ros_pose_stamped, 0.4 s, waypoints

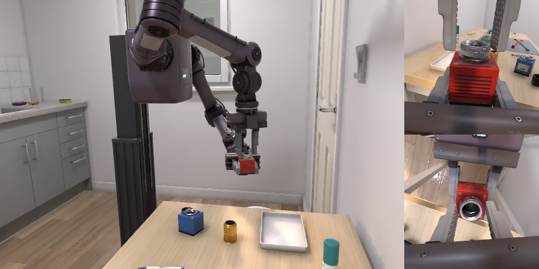R 400 -269 938, 0 0 -100, 89 46 0, 38. L 403 -284 882, 27 -96 0, -96 -27 0, 45. Camera 507 -1215 1187, -25 95 -20, 97 25 -3
right_pose: {position: {x: 0.3998, y: -0.2688, z: 0.9378}, orientation: {x: -0.518, y: -0.855, z: 0.000, w: 0.002}}
right_gripper: {position: 0.0379}
left_pose: {position: {x: 0.4029, y: -0.2842, z: 0.8819}, orientation: {x: 0.566, y: -0.427, z: 0.562, w: 0.427}}
left_gripper: {position: 0.0446}

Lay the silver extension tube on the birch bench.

right_pose: {position: {x: 0.3992, y: -0.2686, z: 0.9379}, orientation: {x: -0.831, y: -0.556, z: 0.003, w: 0.001}}
right_gripper: {position: 0.0374}
left_pose: {position: {x: 0.4027, y: -0.2839, z: 0.8821}, orientation: {x: 0.565, y: -0.429, z: 0.561, w: 0.426}}
left_gripper: {position: 0.0340}
